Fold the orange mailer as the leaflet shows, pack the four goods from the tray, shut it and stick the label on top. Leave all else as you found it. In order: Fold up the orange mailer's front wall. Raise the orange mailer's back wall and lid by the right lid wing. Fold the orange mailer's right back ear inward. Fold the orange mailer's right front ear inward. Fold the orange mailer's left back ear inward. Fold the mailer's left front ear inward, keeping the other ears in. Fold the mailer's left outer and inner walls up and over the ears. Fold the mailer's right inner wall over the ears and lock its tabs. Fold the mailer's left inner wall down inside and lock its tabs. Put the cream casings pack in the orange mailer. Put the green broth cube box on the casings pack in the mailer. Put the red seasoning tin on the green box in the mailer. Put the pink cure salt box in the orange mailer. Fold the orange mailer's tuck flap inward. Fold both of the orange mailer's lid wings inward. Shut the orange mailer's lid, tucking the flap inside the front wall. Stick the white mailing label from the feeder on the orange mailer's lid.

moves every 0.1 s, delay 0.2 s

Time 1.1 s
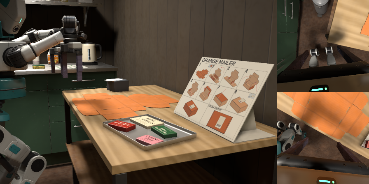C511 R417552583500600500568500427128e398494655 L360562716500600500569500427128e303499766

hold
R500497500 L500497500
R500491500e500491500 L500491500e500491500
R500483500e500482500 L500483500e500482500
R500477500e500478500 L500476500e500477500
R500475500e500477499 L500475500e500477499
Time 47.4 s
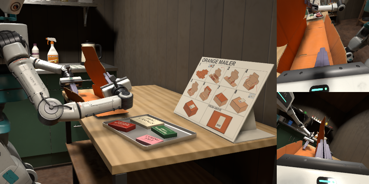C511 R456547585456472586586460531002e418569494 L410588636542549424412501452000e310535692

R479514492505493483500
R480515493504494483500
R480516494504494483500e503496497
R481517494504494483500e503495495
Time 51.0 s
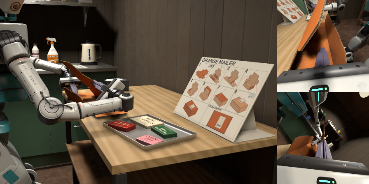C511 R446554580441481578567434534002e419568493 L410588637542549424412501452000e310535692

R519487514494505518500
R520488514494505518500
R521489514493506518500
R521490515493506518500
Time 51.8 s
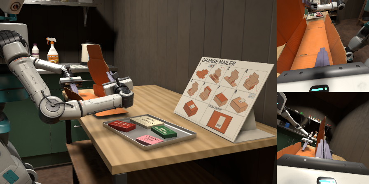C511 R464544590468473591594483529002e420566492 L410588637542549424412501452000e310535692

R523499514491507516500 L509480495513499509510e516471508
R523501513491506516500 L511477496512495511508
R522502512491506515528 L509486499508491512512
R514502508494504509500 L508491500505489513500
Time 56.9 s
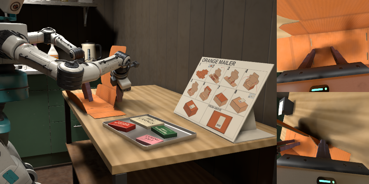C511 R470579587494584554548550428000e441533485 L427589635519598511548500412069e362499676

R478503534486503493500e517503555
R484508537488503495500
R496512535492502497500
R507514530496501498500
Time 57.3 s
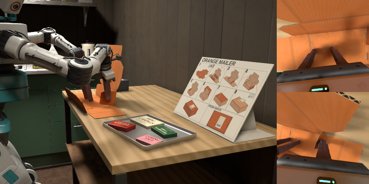C511 R458579599507594534548527417000e448533507 L427589635519598511548500412069e362499676

R508510517
R504504506500500500500
hold
R500499497
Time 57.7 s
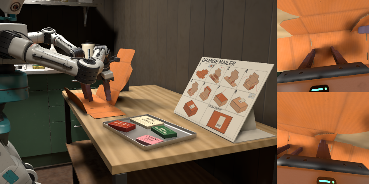C511 R459583609509596528547520414000e448534517 L427589635519598511548500412069e361499676

R496491481501500501500
R493484463502499501500
R499487452504499502500
R505494449504499503500
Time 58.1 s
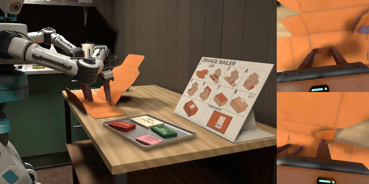C511 R458580604509595529547521415000e448533508 L427589635519598511548500412069e362499676

R505498448503499506500
R500499448501499509500
R491500449499499511500
R482501453498499512500e482481462
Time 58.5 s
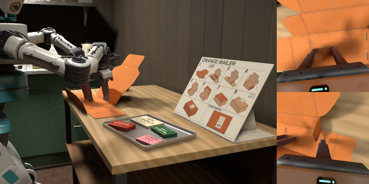C511 R458578581503594534547529417000e442529484 L427589635519598511548500412069e361499676

R470501460497500512500
R461500468497500511500
R455500473498500509500
R454500479499500507500
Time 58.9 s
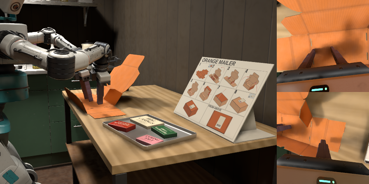C511 R448578562487594532542534416000e433522468 L427589635519598511548500412069e361499676

R460504495499500506500
R470507511499499505500
R490507522496499502500
R511505527494500499500
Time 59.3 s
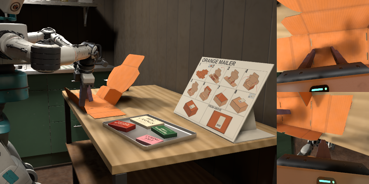C511 R430578557478593530539537416000e430519464 L427589635519598511548500412069e361499676

R527502531496500499500
R533499534498500499500
R524497542497499498500
R510498548495499497500e523508560
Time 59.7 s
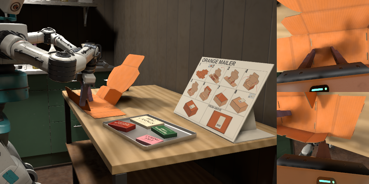C511 R436580568478594525539532414000e440529481 L427589635519598511548500412069e361499676

R494503548495500497500 L499506500
R482508542497500497500
R472512528498500498500
R470512514498500498500
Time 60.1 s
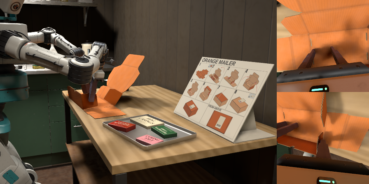C511 R437580588481597518541524412000e448533505 L427589635519598511548500412069e361499676

R481508505
hold
R499501500500500500500
R502500499
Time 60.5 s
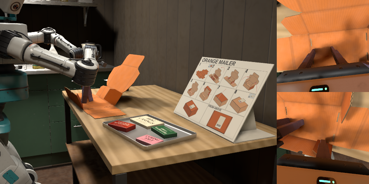C511 R428584593484597515542521412000e448536511 L427589635519598511548500412069e361499676

R516494495
R532487490501500501500
R536487482503500502500
R533491475504500502500
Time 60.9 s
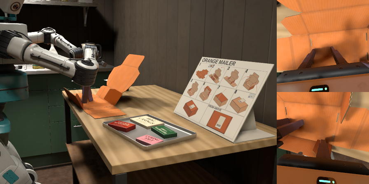C511 R432582592484597515542521412000e448533508 L427589635519598511548500412069e361499676

R529495470504500502500
R525497469504501502500
R515499480
hold
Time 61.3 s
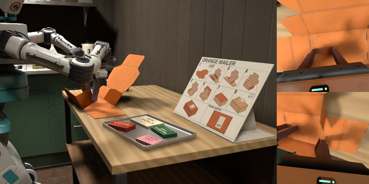C511 R446578581480596521541528413000e445530493 L427589635519598511548500412069e361499676

hold
hold
hold
R505495497503505505511
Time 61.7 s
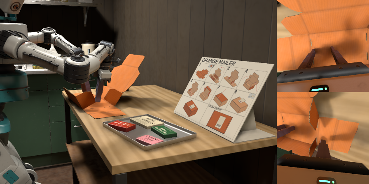C511 R448578577480595523540529413000e445530491 L427589635519598511548500412069e361499676

R508489494505510510522
R510487493506513512500
R508488494506513512533
R507489496506513512500
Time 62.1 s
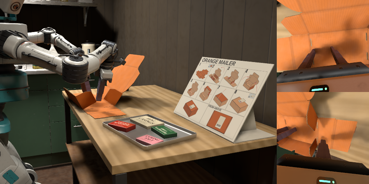C511 R450574575474592529529536411000e443529486 L427589635519598511548500412069e361499676

R507489497505513511521
R507490498505513511500
R506490498506513512510
R505492499506513512500
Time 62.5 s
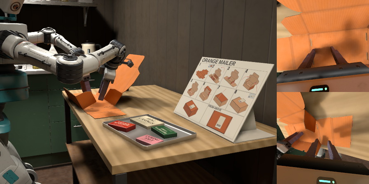C511 R453569574466584543504547412044e440528480 L427589635519598511548500412069e361499676

R505492500506513511511
R504492500505512511500
R504493500505512512511
R503494501506513512500
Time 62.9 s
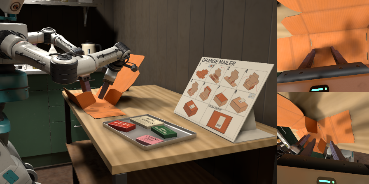C511 R456565573462573557478553418064e437528474 L427589635519598511548500412069e361499676

R503495502506513511509
R502496502505511512500
R501496502505509514507
R501496504504508515500
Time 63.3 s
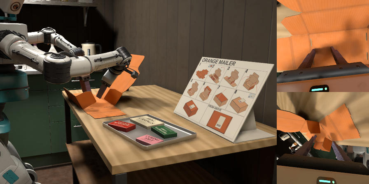C511 R457563573462561570454553429084e433527469 L427589635519598511548500412069e361499676

R500497507504506516507e501504503
R498498510504504517500
R497498512504504517507
R495498514504505518500
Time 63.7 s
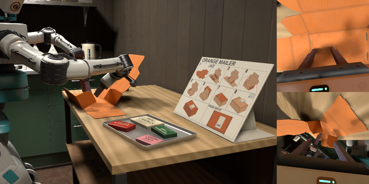C511 R457561576458547578435544438098e433529470 L427589635519598511548500412069e361499676

R494497516503505517507
R493498518503504517500
R492499520504505517507
R491499522504505517500
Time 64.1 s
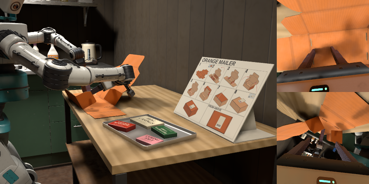C511 R454560582453531583422528445112e433534473 L427589635519598511548500412069e361499676

R490499522504505517507
R490500523504505517500e495521508
R490501522503504516500e493524509
R494505514502503510500e493520508
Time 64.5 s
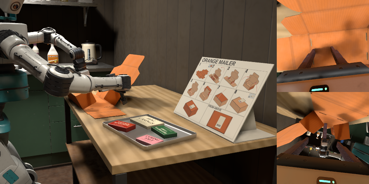C511 R450559591454513588413510452126e432542477 L427589635519598511548500412069e361499676

R499510505e494514505
R500511501e496510504
R500510500500500499487e497508503
R498508500e496507501
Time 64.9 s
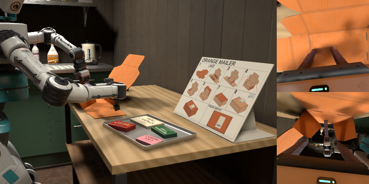C511 R448562596456505589410500455126e430548479 L427589635519598511548500412069e361499676

R495506499500500500460e495506499
R495508500e494507500
R496510501499500501460e495507502
R498511502499500501460e497506503
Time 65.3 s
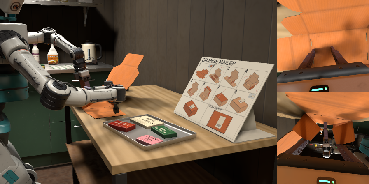C511 R446564596456505590410501456108e427551479 L427589635519597511548500412069e361499676

R499512502499500500460e499505503
R499512502499500500472
R499511502499499500480 L499503500499501501481
R499511501 L497486503499502501500
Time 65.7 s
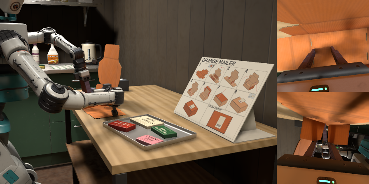C511 R445568596456505590410501456030e426554480 L427589635519598511548500412069e361499676

R500510501499500500500 L495468507498504500468
R500510500 L495466511493505496500
R500510500 L494478515488504494460
L494487519485504493460
